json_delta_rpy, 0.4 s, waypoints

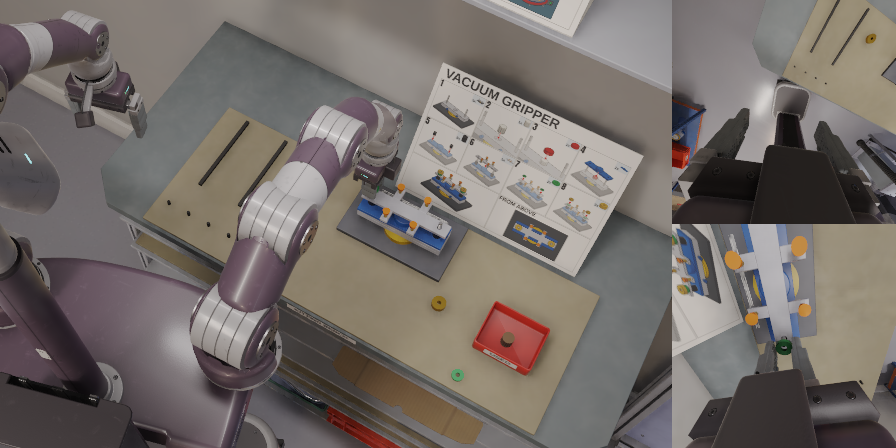R 534 -305 125, 0 0 -100, -97 25 0, 23. L 397 143 370, 0 0 -100, 0 -100 0, 94. Base. Camera -349 -407 1627, 46 9 -88, 25 -97 3

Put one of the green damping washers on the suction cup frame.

{"right": {"position": {"x": 0.1, "y": -1.7, "z": -1.1}, "rotation": {"roll": 0.1, "pitch": 0.2, "yaw": 0.0}, "grip": 0.20}, "left": {"position": {"x": -0.3, "y": -0.2, "z": 0.2}}}
